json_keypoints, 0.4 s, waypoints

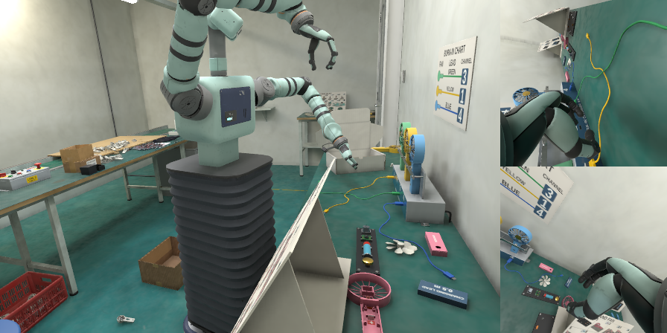R 431 -51 513, 0 -1 -100, 99 -15 0, 35, tips 12 15 104, 18 63 106, 4 63 105. L 408 406 84, 50 26 -83, -47 88 0, 16, tips 14 -19 91, 14 -60 91, 5 -36 62. Base. Camera 761 -919 485, -55 79 -27, 83 55 -7
{"right": {"points": [431.2, -50.3, 633.4, 403.4, -47.0, 513.5, 458.1, -55.0, 513.3], "thumb": [12.3, 15.0, 104.3], "index": [18.0, 62.8, 105.6], "middle": [3.7, 63.0, 105.2]}, "left": {"points": [348.6, 374.5, 183.6, 399.8, 422.0, 84.4, 416.8, 390.0, 84.4], "thumb": [14.4, -19.1, 90.9], "index": [14.1, -59.5, 91.3], "middle": [5.3, -36.4, 62.2]}, "base": [0.0, 0.0, 0.000]}

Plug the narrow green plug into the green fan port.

{"right": {"points": [431.6, -51.8, 633.2, 403.8, -48.3, 513.3, 458.5, -56.3, 513.1], "thumb": [12.5, 14.8, 103.9], "index": [18.0, 62.4, 105.6]}, "left": {"points": [325.8, 369.3, 193.9, 340.0, 417.1, 83.3, 368.7, 395.4, 83.5], "thumb": [14.5, -19.3, 90.9], "index": [14.1, -59.6, 91.2], "middle": [5.3, -36.5, 61.6]}}
